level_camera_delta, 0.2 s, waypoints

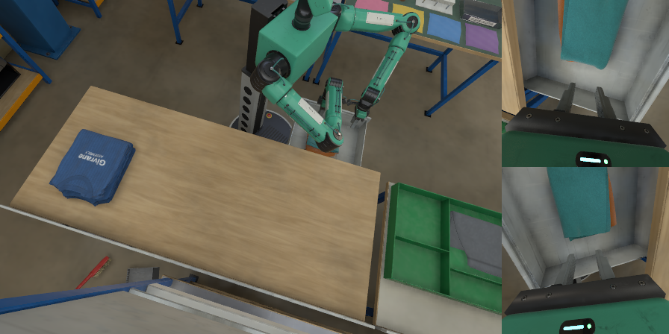R 508 1263 860, -7 97 -23, -27 -24 -93, 37. L 700 1262 803, -6 97 -24, 27 25 93, 37. Base. Camera 2123, 7 93 37, 100 -8 0

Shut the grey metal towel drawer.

R496495488501500500500 L502501520495498496500 B500500500
